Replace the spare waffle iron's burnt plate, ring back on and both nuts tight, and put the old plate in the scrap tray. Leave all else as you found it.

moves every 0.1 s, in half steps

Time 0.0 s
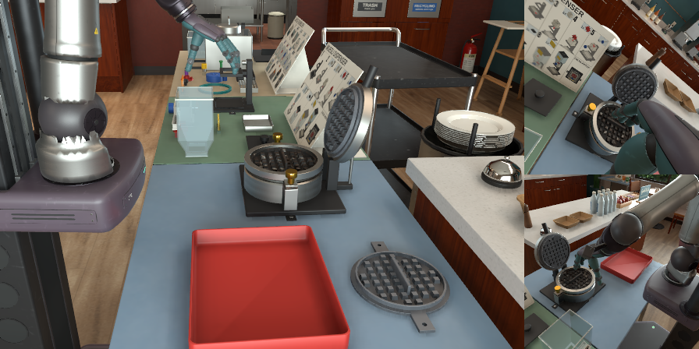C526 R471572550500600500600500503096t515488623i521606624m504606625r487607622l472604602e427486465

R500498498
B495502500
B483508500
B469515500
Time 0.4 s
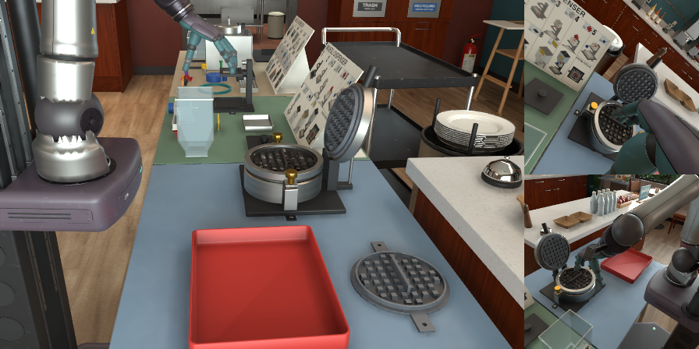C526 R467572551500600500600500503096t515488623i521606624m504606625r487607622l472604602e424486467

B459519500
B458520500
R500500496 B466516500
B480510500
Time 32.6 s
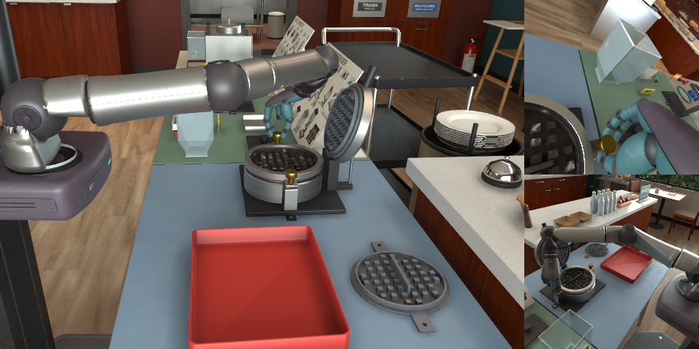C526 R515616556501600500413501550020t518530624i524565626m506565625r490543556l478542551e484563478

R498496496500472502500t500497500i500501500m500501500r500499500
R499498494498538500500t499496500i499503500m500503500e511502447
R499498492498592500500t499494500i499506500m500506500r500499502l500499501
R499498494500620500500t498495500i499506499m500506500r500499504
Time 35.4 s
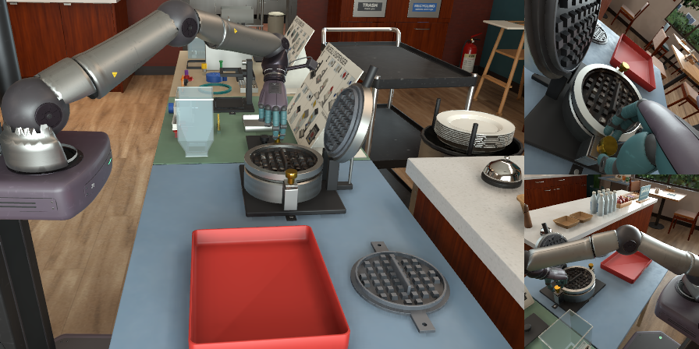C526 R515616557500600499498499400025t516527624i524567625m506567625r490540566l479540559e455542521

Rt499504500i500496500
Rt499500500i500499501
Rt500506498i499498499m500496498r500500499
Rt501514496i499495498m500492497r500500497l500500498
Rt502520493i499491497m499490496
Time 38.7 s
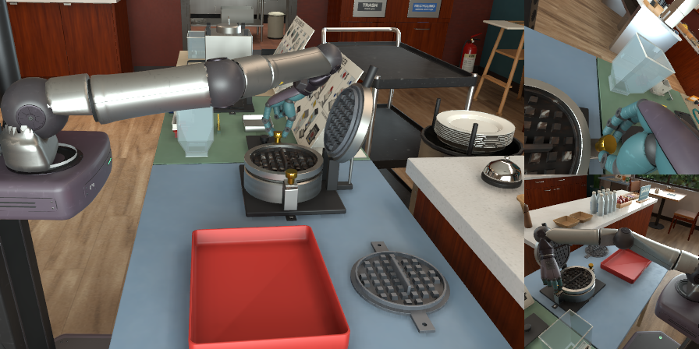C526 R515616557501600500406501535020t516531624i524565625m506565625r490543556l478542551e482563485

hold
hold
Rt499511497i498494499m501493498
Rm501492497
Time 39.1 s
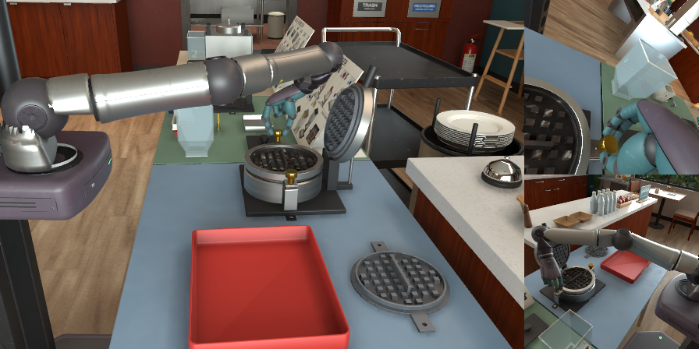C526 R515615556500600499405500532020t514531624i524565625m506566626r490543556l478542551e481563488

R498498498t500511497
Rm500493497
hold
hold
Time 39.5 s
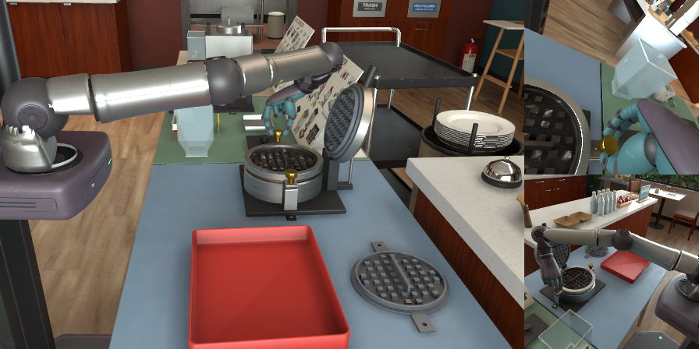C526 R515615556499600499405500532021t513530624i524565625m507566625r490543556l478542551e481563488

R498480498502506500500
R496464496502512500500e506490479
R479460486500524500500t502512496
R459470474500536500500
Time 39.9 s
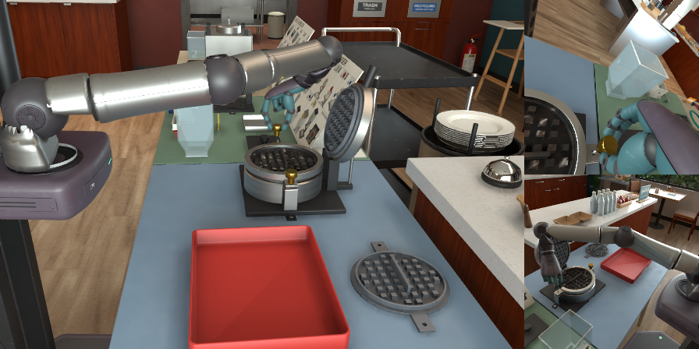C526 R513610555499600499409500541021t514530624i524565625m507566625r490543556l478542551e482562483

R442478461500544500500
R425484453500552500500t502514496i499493498m500492497
R411492446500558500500t502516495i499492497m499491497e491468338
R396496437500564500500t502518494i498491497
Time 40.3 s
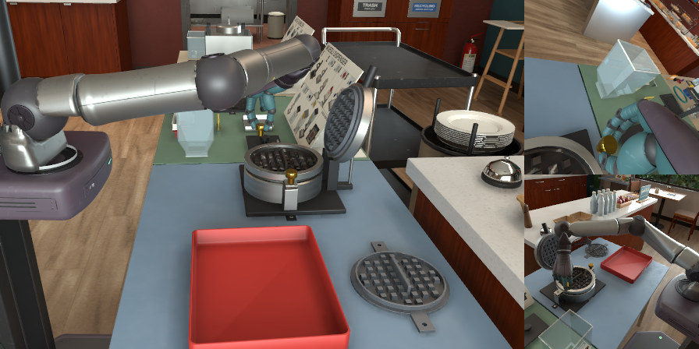C526 R503608549500600499423501564020t515530624i524565625m506565625r490543556l478542551e484555457

R385496430502570500500
R377498427502576502500m500491497
R374504423502582502500e411404360
R385524430500586502500e402388399
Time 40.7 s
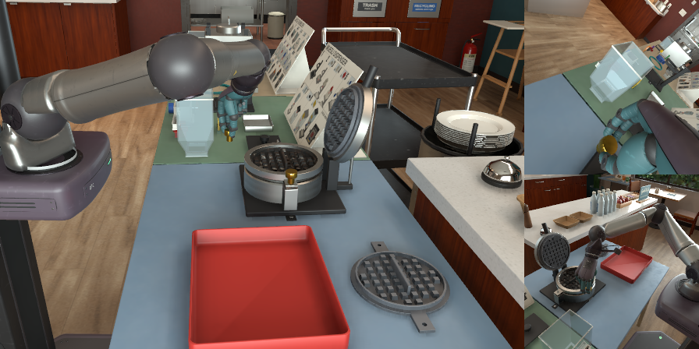C526 R480609535500600499464501593020t515530624i523565625m506565625r490543556l478542551e474542429

R406556444500588500500e404366459
R432578462500582502500e420356529
R462578479502564502500e445374575
R481566492502546502500e465400604
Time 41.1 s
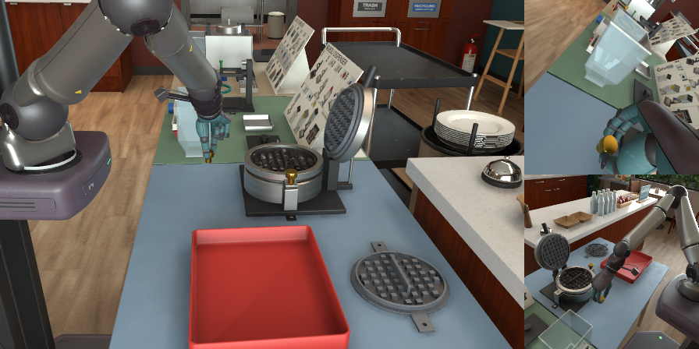C526 R469621528499600499509501600020t515530624i523565625m506565625r490543556l478542551e459519429

R492560499502536500500e470412633
R496556498500532500500e467420662
R496556500502526500500e471442665
R502552500502520498500t501513497i499494499m500493498e483472640
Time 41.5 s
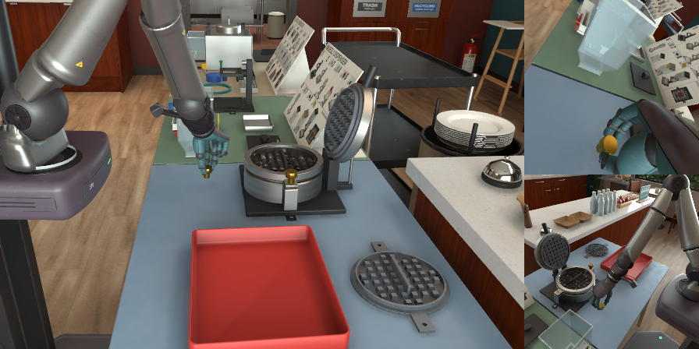C526 R468631528498600499526501597020t515530624i523565625m506565625r490543556l478542551e454505454

R504542498t500504499i500498499m500498499e497494595
R504528496t500499500i500501500m500501500e503504556
R502514496t500497500i500503500m500503500e504504526
R500506496t500494500i500505500m500506500r500500501e503502510
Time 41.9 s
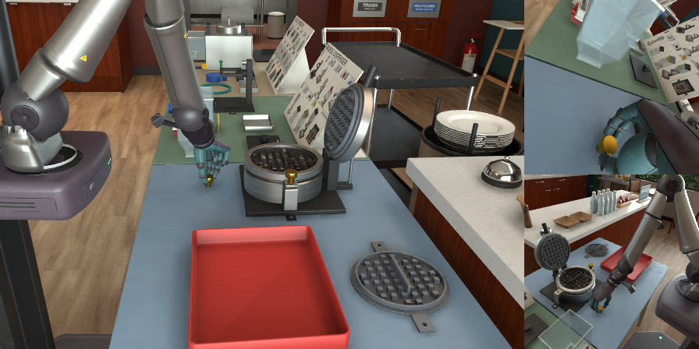C526 R469637528499600500530500595024t515528624i523567625m506567626r490543556l478542551e454505466

Rt500492500i500508500m500508499r500499502l500499501e500500504
Ri500505500m500505500r500498506l501498505
Rr500499504l500499504
R498494498r500499507l500500504
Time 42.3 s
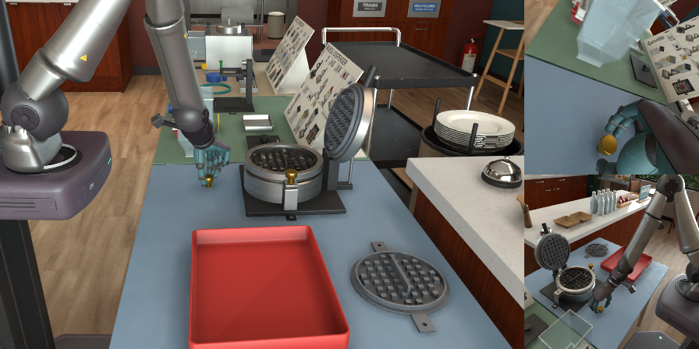C526 R469637528499600500530500595038t515520624i523573625m506574625r490541561l478540555e454505467

R498472500500502500500l500499504
R498444500500506500500m501500500r500499504
R498408498500516500500r500500502l501499503
R503386494500526500500
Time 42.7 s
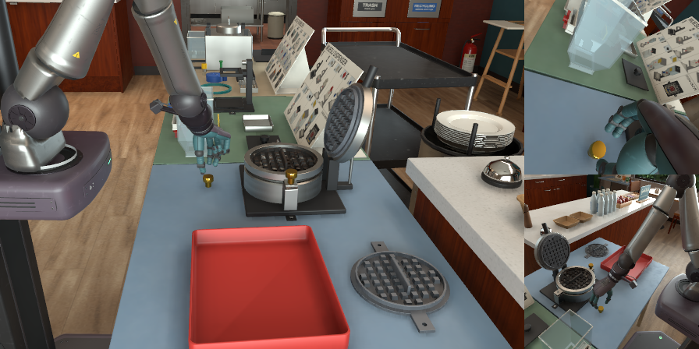C526 R469629528499600500534500594039t515520624i523573625m506574625r490540566l478539559e448500461

R521378484500536500500
R545388470500542500500
R578422451500544500500
R601458436500542500500
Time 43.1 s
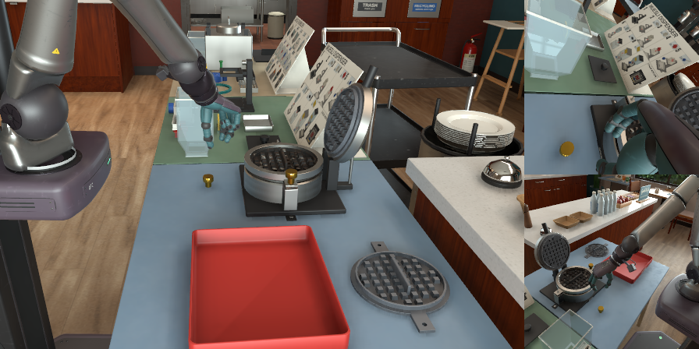C526 R479609522500600500558500581039t515520624i523573625m507574625r490540566l479539560e434493447

R616484429500538500500
R622496424500536500500
R624500424500536500500
R620500425498536500500
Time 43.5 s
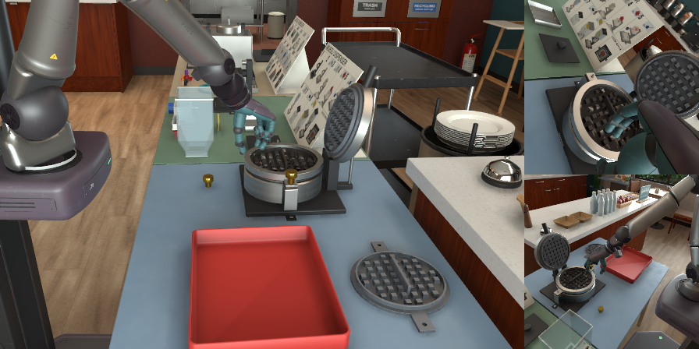C526 R498608511499600500573501568039t515520624i523573625m507574625r490540566l479539560e437496442

R616500427498536498500
R606500432498532498500
R585500446500526498500
R561498460500518498500
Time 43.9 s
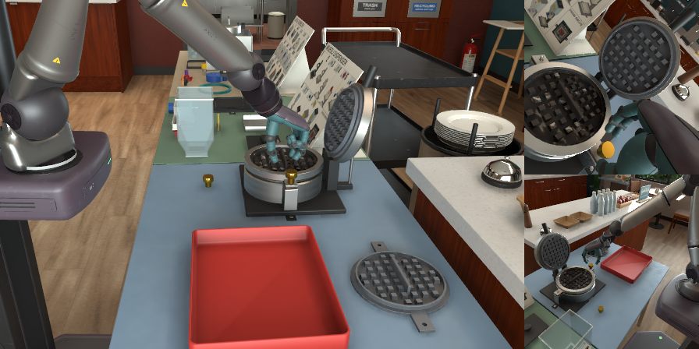C526 R517609500499600500585501553039t515520624i523573625m507574625r490540566l479539560e443499442

R532498479500510498500
hold
hold
R498498498
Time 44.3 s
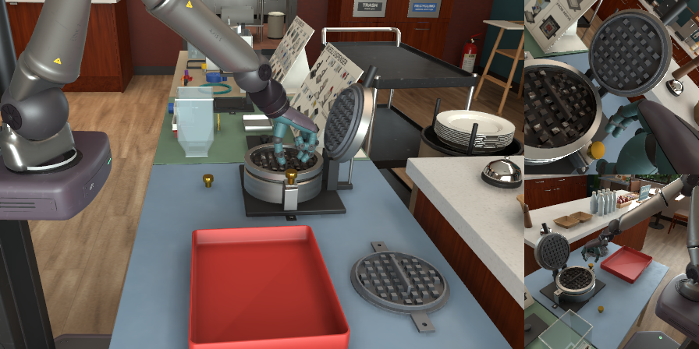C526 R522609498500600500587501549039t515520624i523573625m507574625r490540566l479539560e444500442

hold
R498504498
R498520498
R498538498t500504501i500496501m500495500
R498544498
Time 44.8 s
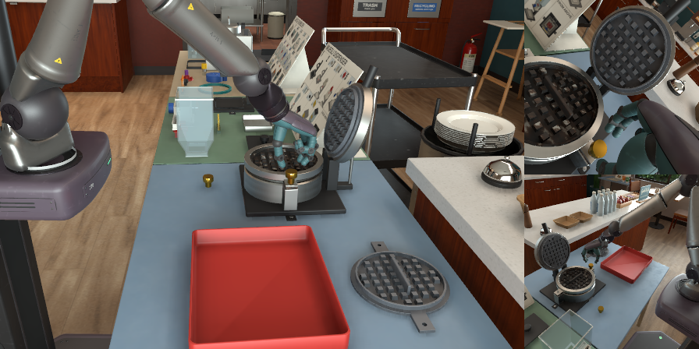C526 R522612497500600500587501549037t515521624i523573625m507573626r490540566l479539560e445501444

R496538498t500505500i500495500m500494500
R496522498t500506500i500493500m500494500
Rt500506500i500493500m500494500
R498502498t500505500i500494500m500494500
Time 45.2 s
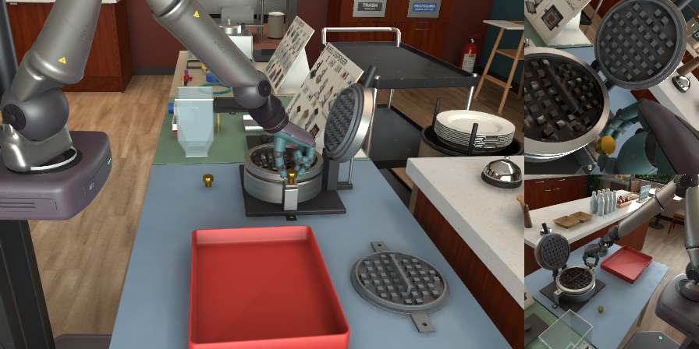C526 R521617497500600500587500549024t515527625i524566626m507565626r490540566l479539560e448501447

Rt500502499i500497499m500499499
Rt501509497i499494498m499496498r500500499l500500499
Rt502517495i499491497m499492496r500500497l501500497
Rt502520493i498488496m499490496
R498500498500496500500t502519494r500500497l501501497
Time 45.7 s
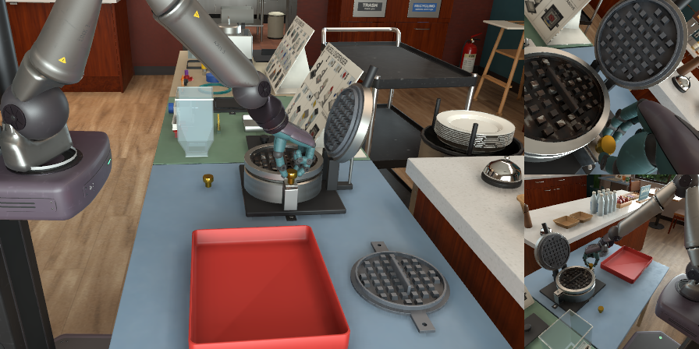C526 R521617497500600500587500549020t515529624i524565626m506564625r490540564l479539557e448501447

R498500498500476500500r500500497l501500497e518532430
R500500498500454500500l500500498e527566375
R500500498502438500500r500500497l500500498
R500498498502426500500
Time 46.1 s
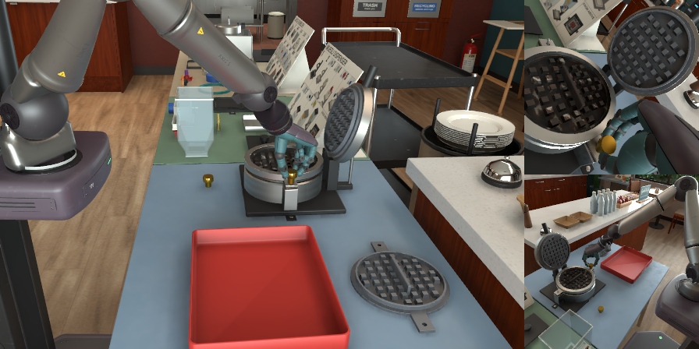C526 R521617497500600499578501563020t515529624i524564625m506563625r490540561l479539555e452510430

R500496496502412500500t501519494r500501497l500501498
R500496496502398500500
R502496496502386500500
R502496496502378500500r500501498l500501499
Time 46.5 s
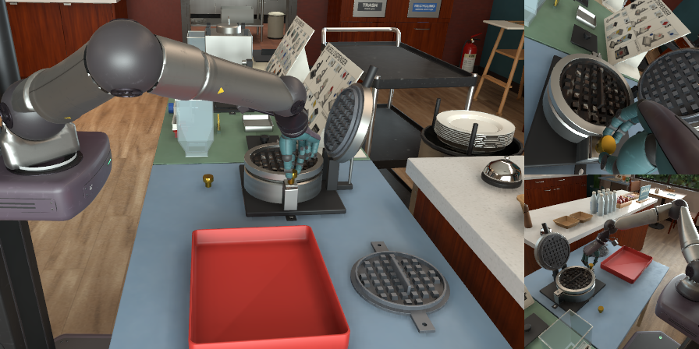C526 R522617497500600499526501597020t515530624i524565625m506564625r490541558l478540552e460539409

R500496498502374500500
R500498498502374500500
R500498498502374502500i498487496r500501499l500501499
R500498498500382502500t501513497i499491498m500493498
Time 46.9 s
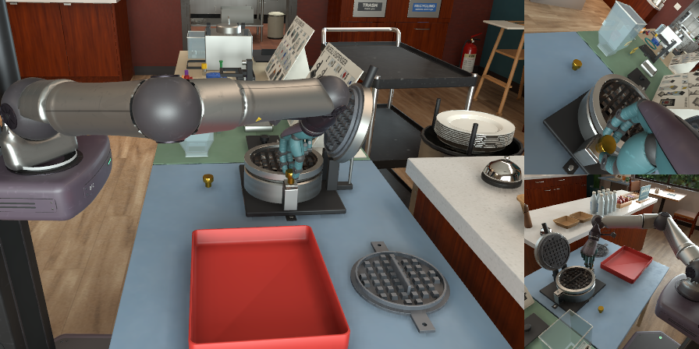C526 R522617497501600500452500588020t515530624i524565626m506564625r490542556l478541551e472556417

R500498498500412502500t500504499i500497499m500498499l501500500
R498498498500460500500t500498500i500501500m500501500r500499501l500499501e522512538
R498498496498528500500t500497500i500503500m500503500
R498498496498584500500t500495500i500505500m500505500e457484426
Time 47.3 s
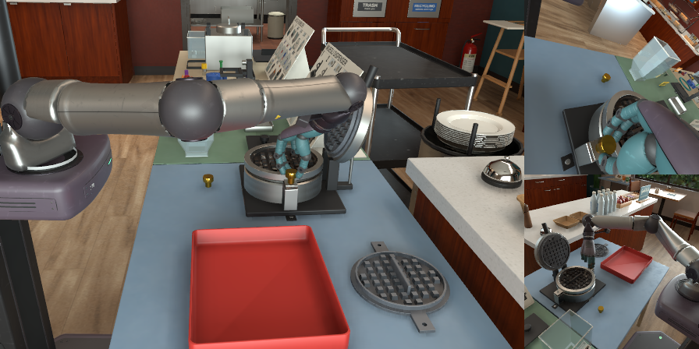C526 R522617497500600500428500569024t514528624i524567626m505566625r490541557l478541552e476558425

R498496496500620500500t501495500i500505500m500505500r500499504l500500503
R498496498500632500500m501504499l501499503
R498496500502636500500i500501500m501501500r499501505e421414431
R496498502502634500500r500500505l501498503
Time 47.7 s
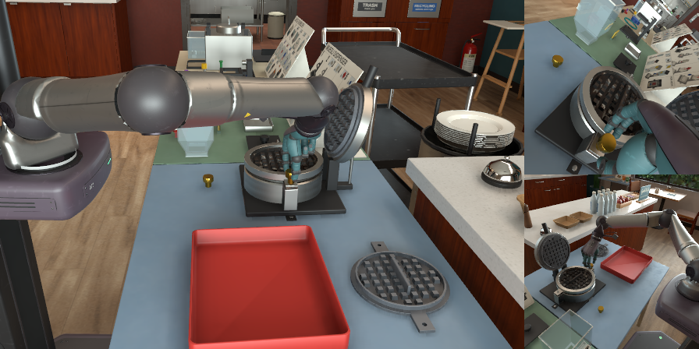C526 R522617497500600498493502600034t515523624i524572626m506571625r490541561l478540555e465548410

R496498502502626498500l501498503
R494500503502616498500i500499499r500499503l501499503
R494500503502600498500i500499500
R496498500502582498500l500500501
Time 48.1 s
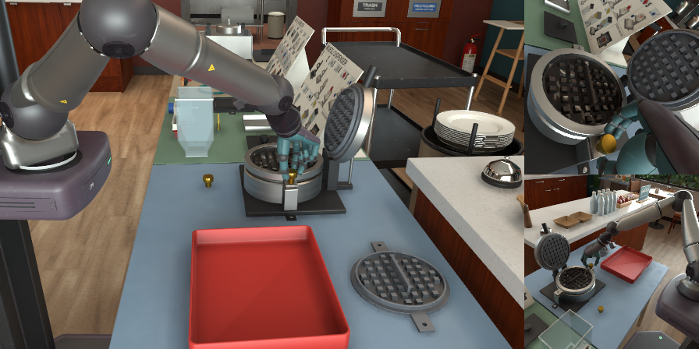C526 R521618497499600499561502580033t515523624i524571625m506571625r490540565l479539558e455520419

R498496500502570498500l500500501
R500496498500564498500e465406660
R498494500500560498500l500501501
R498494500500556500500
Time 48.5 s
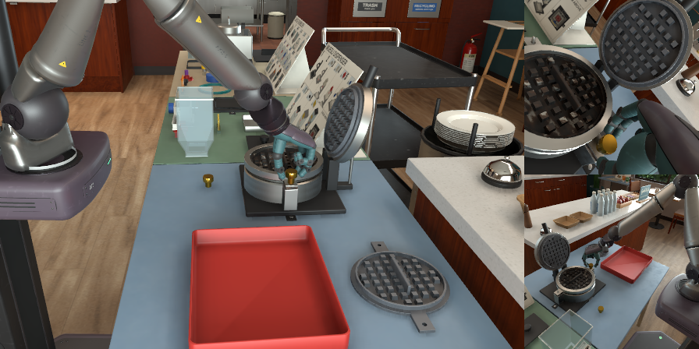C526 R521618497499600499587501549033t515523624i524571626m506571625r490540566l479539559e448502447

R498494500500554500500
R500496498500554498500
R500496498500552498500e463490638
R500496498500554498500
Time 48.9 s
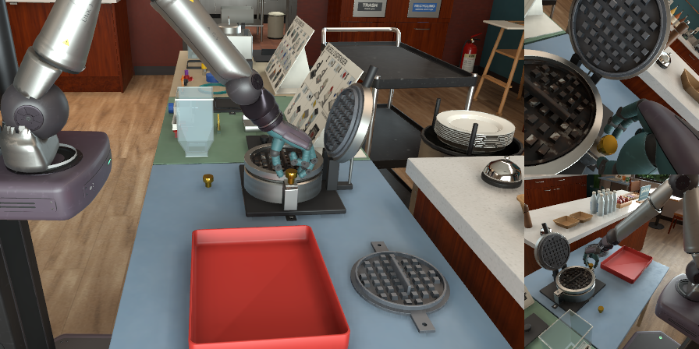C526 R521617497499600500597501523033t515523624i524571626m506571625r490540566l479539559e441497474

R500496496498574500500e468510611
R500498498498596500500
R500498500498616498500e485530600
R498498500498628498500
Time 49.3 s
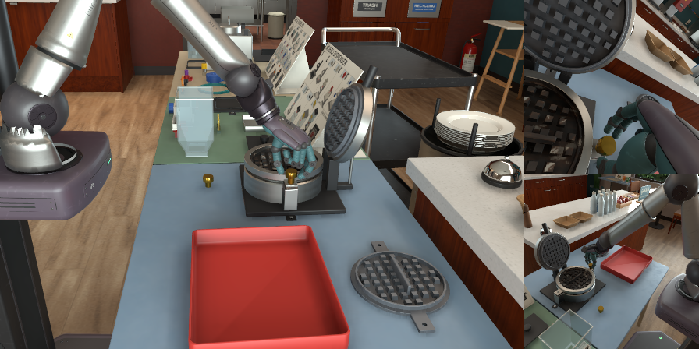C526 R521617497499600501597501476033t515523624i524571626m506571625r490540566l479539559e436499492

R498500498498634500500
R496502498498634502500
R494504501498634502500
R494504501500634502500t500501501i500496500m500497500
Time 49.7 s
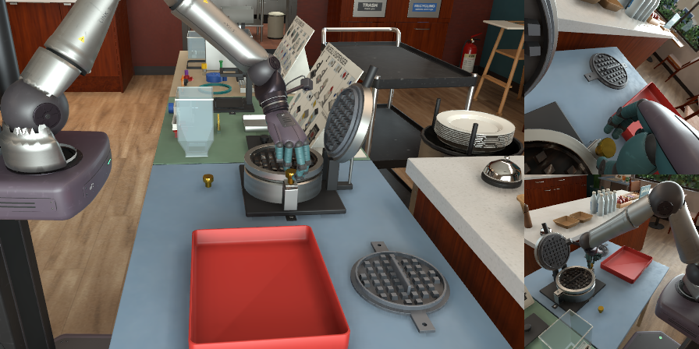C526 R522616497501600500541500409033t515523624i524571626m506571625r490540566l479539560e441509504

R494504503500606502500t500504501i500493500m500495500
R496502500500568504500t500505500m500495500
R496502498500532504500t500506500i500493500m500495500
Rt500506500i499499500m500497500
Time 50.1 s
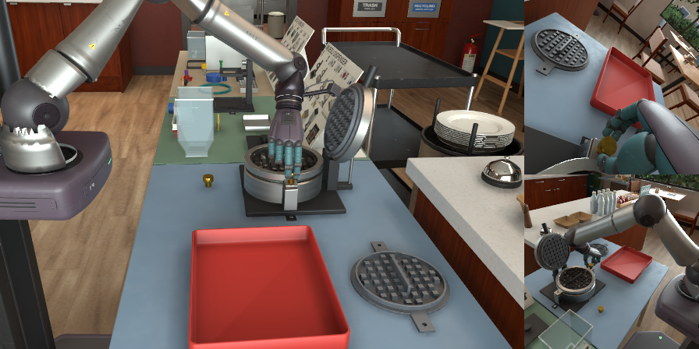C526 R522617498500600500493500400024t515527625i524565626m507566626r490540566l479539560e448517508

Rt500502499i499497499m500498499
Rt500509497i499493498m500495498r500500499l500500499
Rt501516494i498489496m499491496r500500497l501500497
Rt501520494i498488496m499490496
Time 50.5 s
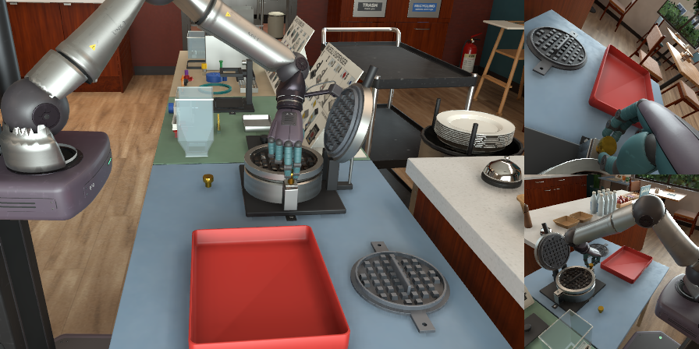C526 R522617498500600500491500400021t515529624i524564626m506565625r490540564l479539558e449517508

R496500498500468500500r500500497l501501497e485480491
R496498498500424500500r500500497l501500498
R496498498500386500500l500500498
R496498496500370500500r500500497l500500498
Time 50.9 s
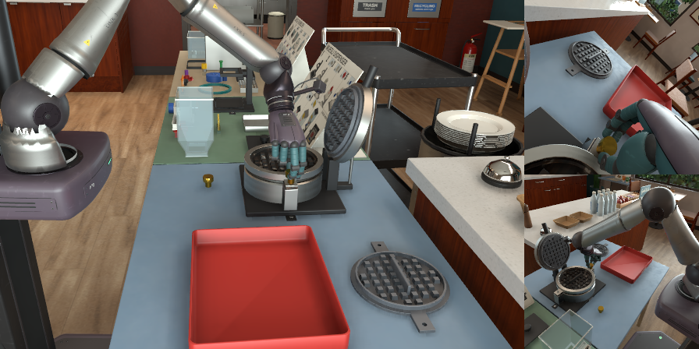C526 R522617498500600500527500404020t516529624i524563625m506565625r490540561l479540555e444511505

R496498496500364500500
R496498496500364500500r500501497l500501498
R496498496500366500500
R495498494500368500500
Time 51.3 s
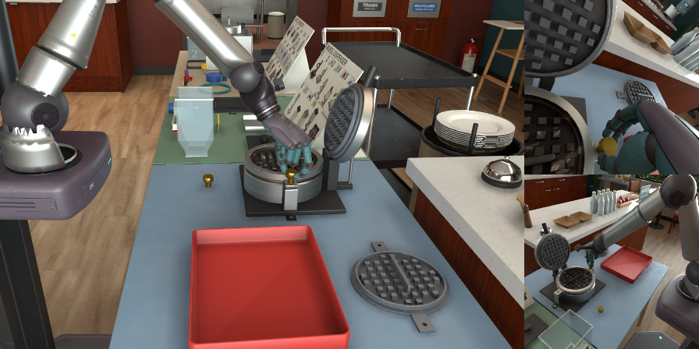C526 R522617498500600500592500462020t516529624i524563625m506564625r490541558l478541553e436501496

R495498494500386500500r500501499l500501498
R495498494500410500500
R497498494502432500500
R497500494502444500500t499519494r499501499
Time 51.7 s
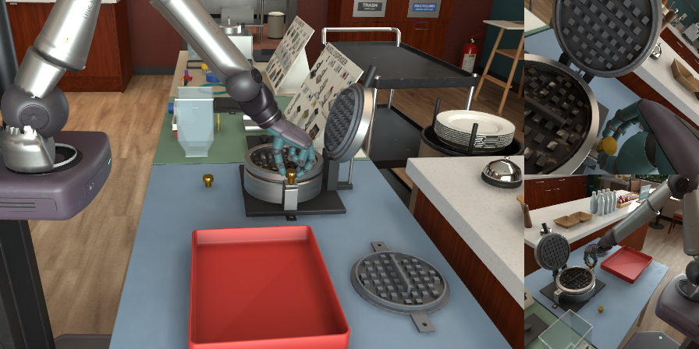C526 R521617498499600499599501510020t516529624i524563625m506564625r490541557l478542551e440497478

R497500494502448498500e533506378
R497500494500448498500e534516366
R497500494500446500500e536530348
R499498494500446500500
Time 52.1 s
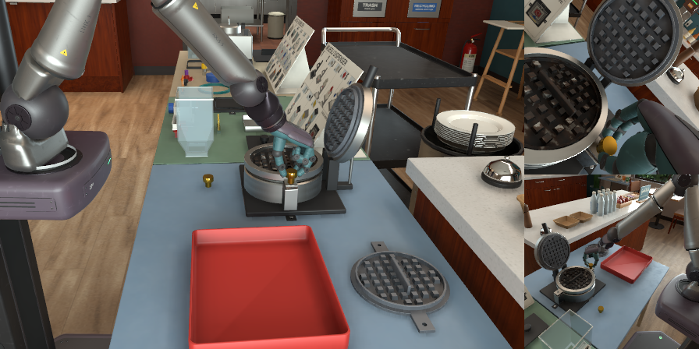C526 R521617498499600499590501544020t516529624i524563625m506564625r490542556l478542551e446499456

R499498494502446500500
R499496494502446498500e530578345
R499498494502440500500e528600347
R501498494502424500500
